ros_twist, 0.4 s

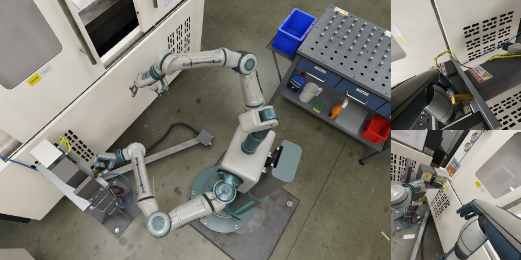R 548 0 1163, 0 0 -100, 90 44 0, 93, tips 15 -10 122, 21 103 119, 4 105 123, -13 105 119, -28 101 98. L 636 360 931, 18 91 -38, -98 19 0, 1, tips 16 -32 120, 16 -65 122, 7 -32 71, -7 -28 65, -17 -31 57. Camera 126 462 2066, 15 -40 -90, -90 -44 4

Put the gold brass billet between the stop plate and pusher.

right_twist: {linear: {x: 0.000, y: 0.000, z: 0.000}, angular: {x: 0.00, y: 0.00, z: 0.00}}
right_gripper: {position: 0.093}
right_thumb: {thumb_x: 0.000, thumb_y: 0.000, thumb_z: 0.000}
right_index: {index_x: 0.000, index_y: 0.000, index_z: 0.000}
right_middle: {middle_x: 0.000, middle_y: 0.000, middle_z: 0.000}
right_ring: {ring_x: 0.000, ring_y: 0.000, ring_z: 0.000}
right_little: {little_x: 0.000, little_y: 0.000, little_z: 0.000}
left_twist: {linear: {x: -0.005, y: -0.028, z: 0.003}, angular: {x: 0.00, y: 0.00, z: 0.00}}
left_gripper: {position: 0.007}
left_thumb: {thumb_x: 0.000, thumb_y: 0.015, thumb_z: 0.003}
left_index: {index_x: 0.000, index_y: -0.003, index_z: 0.000}
left_middle: {middle_x: 0.000, middle_y: -0.004, middle_z: 0.024}
left_ring: {ring_x: -0.002, ring_y: -0.005, ring_z: 0.024}
left_little: {little_x: -0.001, little_y: 0.000, little_z: 0.012}
